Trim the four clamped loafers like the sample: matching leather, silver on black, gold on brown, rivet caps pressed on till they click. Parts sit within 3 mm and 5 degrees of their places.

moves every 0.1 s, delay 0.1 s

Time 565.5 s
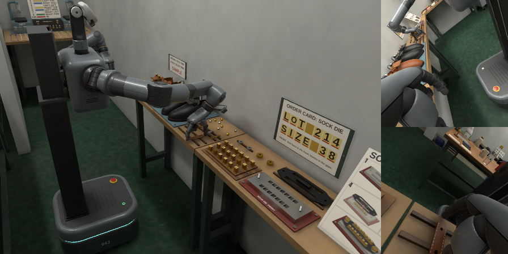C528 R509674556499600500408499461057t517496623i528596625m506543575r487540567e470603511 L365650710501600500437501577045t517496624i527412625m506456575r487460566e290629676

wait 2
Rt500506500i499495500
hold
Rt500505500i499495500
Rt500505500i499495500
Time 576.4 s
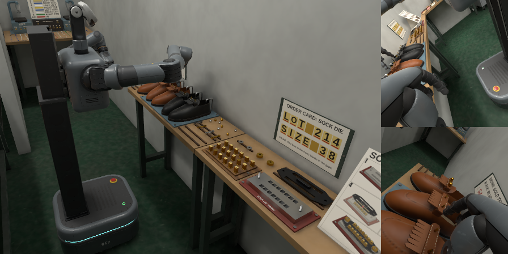C528 R480644660501600502459499591062t517493623i528600625m506543575r487541566e478592550 L365650710501600500437501577045t517496624i527412625m506456575r487460566e290629676

R523503474500502500500i499489498e500501479
R527504468499502501500i499489492e500504477
R531504463499503501500i499487487e498503472
R533505459499504501500t500500496i499489486e497503471
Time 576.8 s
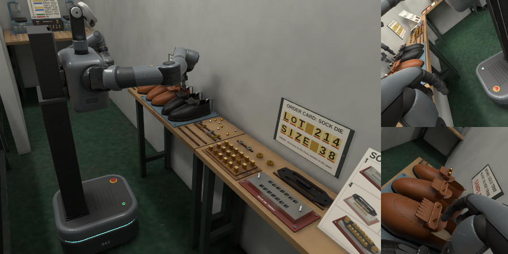C528 R491645647500600501463499593043t517504624i527582618m506543575r487541566e478593539 L365650710501600500437501577045t517496624i527412625m506456575r487460566e290629676

R533505458499504501500t500505492i499490491e496502473
R532504457499504502500t500512485i499490497e495502474
R531505456499504502500t500511486i499494499e494501475
R531505456498505501500t500510491i499495500
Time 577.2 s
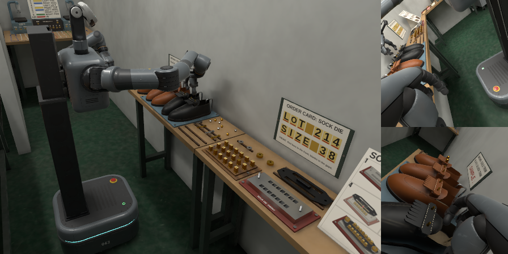C528 R506647629498600501469499595026t517515611i526570609m506543575r487541566e476594528 L365650710501600500437501577045t517496624i527412625m506456575r487460566e290629676

R529505455498505501500t500509497i500495500
R526505454499505502500t500508499
R525504453499504502500t500501500i500499500
R523504451499504501500t501501499i500496498m500500499r500500499e491498480
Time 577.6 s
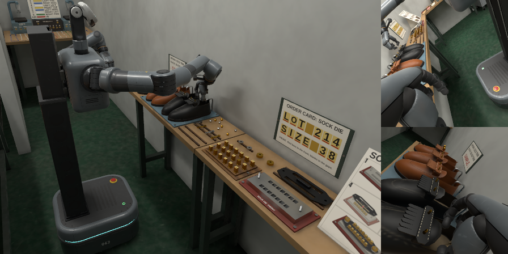C528 R518649609496600499475500597015t517523607i526566609m506543575r487541566e473595518 L365650710501600500437501577045t517496624i527412625m506456575r487460566e290629676

R521505451499505501500t500501500i500499500m500501500r500499500e490497480
R518505450499505502500t500504500e489496481
R516505449499504502500m500500501r500500501
R515506449499504501500t500503499i500498499m500500499r500500499
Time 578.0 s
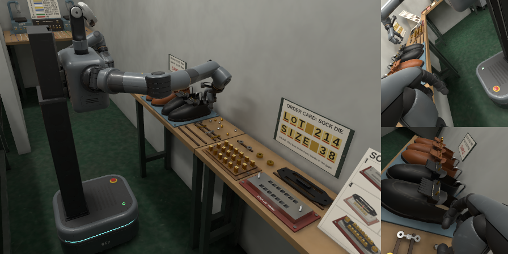C528 R526652587494600499482500598013t517525607i526565609m506544575r487540566e469593509 L365650710501600500437501577045t517496624i527412625m506456575r487460566e290629676

R514510451499504501500t500502500i500501500m500500501r500500501
R513519457499504502500
R511527464499504502500m500500501r500500501
R507532478499503501500
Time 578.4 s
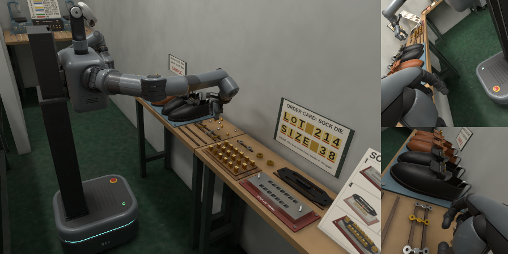C528 R532659568492600498488501599011t518527607i526565609m506544575r487540567e466596505 L365650710501600500437501577045t517496624i527412625m506456575r487460566e290629676

R503531489499502500500
R501525497
R500517499499501500500e502502503
R500509500
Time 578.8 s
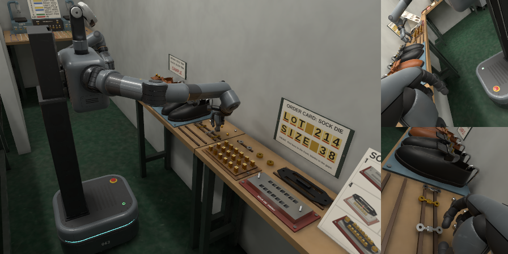C528 R533670566491600498490502599011t518527607i526566609m506544575r487540567e466599505 L365650710501600500437501577045t517496624i527412625m506456575r487460566e290629676

hold
hold
hold
R496501503500494500500
R492503506500487500500
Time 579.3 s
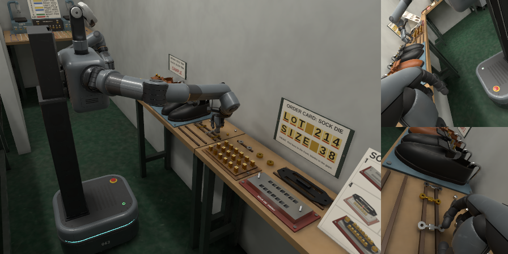C528 R533671566491600497490502599011t518527607i526566609m506544575r487540567e467599506 L365650710501600500437501577045t517496624i527412625m506456575r487460566e290629676

R490504507500484500500
R491504506500485500500
R492506506500489500500
R492508505500494501500
